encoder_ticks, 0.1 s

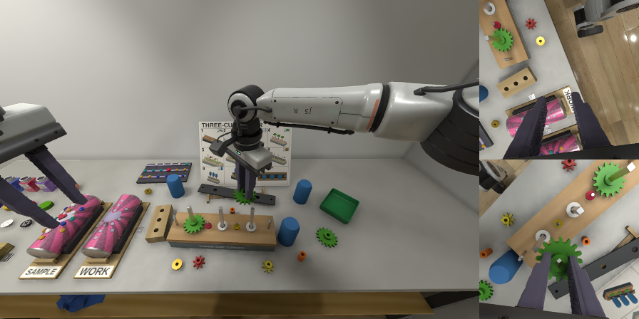R joints 106 0 -104 73 -70 83 -68, 471 51 205, 0 -1 -100, 67 74 0, 25. L joints 134 84 -97 129 -61 115 -43, 270 350 328, 0 0 -100, -100 7 0, 37. Torso joints 389. Base. Head 10 38. Camera 155 15 571, 78 13 -61, 17 -99 0
3259,2047,869,2876,1249,2988,1272,25,3577,3002,950,3512,1355,3361,1560,37,389,0,0,2048,2157,2479

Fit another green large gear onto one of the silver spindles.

3261,2025,876,2888,1253,2984,1305,0,3577,3001,950,3512,1355,3361,1560,37,389,0,0,2048,2155,2480
